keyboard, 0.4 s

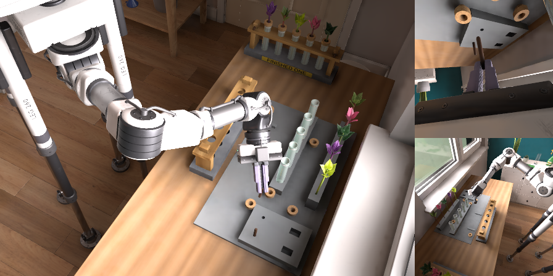R 158 971 563, 10 67 -74, 99 -1 13, 7. Base. Camera 1880, 1 80 60, 100 -1 0

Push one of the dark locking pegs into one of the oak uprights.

> a14 r10 w50 i9 e13 x7
